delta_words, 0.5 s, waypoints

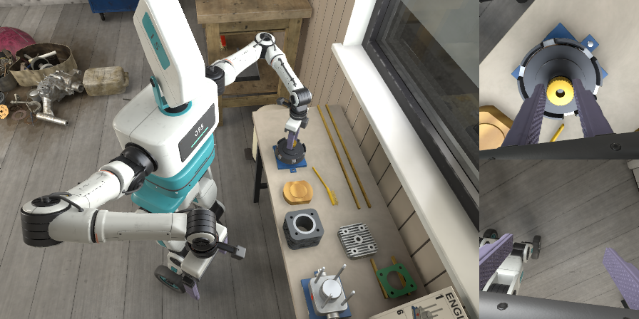R -72 882 314, 0 100 0, -47 0 -88, 128. L 240 1085 950, 0 100 0, 48 0 88, 39. Base. Camera 1188, 1 79 62, 100 -1 0

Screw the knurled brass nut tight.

R right 1 down 1 near 1 tipaway 0 L left 15 away 8 ccw 10 close 1 B500500500
